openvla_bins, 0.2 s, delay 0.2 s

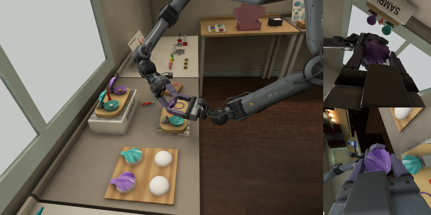R 46 -26 871, 55 75 -36, -36 60 71, 76. L 52 -21 870, -91 -27 33, -41 77 -49, 76. Base. Camera 690, -8 -80 -60

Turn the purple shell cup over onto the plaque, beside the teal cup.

126 128 128 128 128 128 201 130 129 127 128 128 128 239 128 128 128
